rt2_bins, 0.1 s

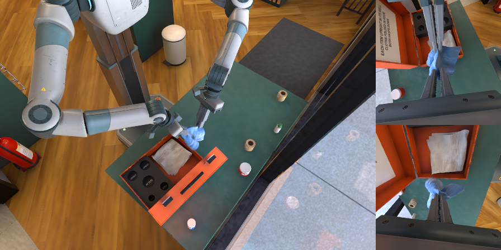R 591 -185 194, 18 37 -91, -96 27 -8, 3. L 615 -109 194, 1 -41 -91, -98 18 -9, 12. Base. Camera 920 -534 1103, -33 37 -87, 76 65 -1

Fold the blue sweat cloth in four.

0 134 114 128 128 125 130 255 133 113 128 128 126 132 243 128 128 128
